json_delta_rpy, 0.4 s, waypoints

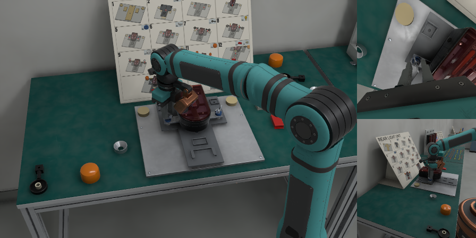R 591 272 76, 0 0 -100, 63 -77 0, 24. Base. Camera -447 483 1035, 71 -17 -68, -23 -97 1

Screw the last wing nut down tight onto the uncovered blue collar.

{"arm": {"position": {"x": 0.2, "y": 0.4, "z": 9.0}, "rotation": {"roll": -0.1, "pitch": 0.1, "yaw": 4.9}}, "base": {"forward": 0.0, "left": -0.1, "turn_left": 0.0}}
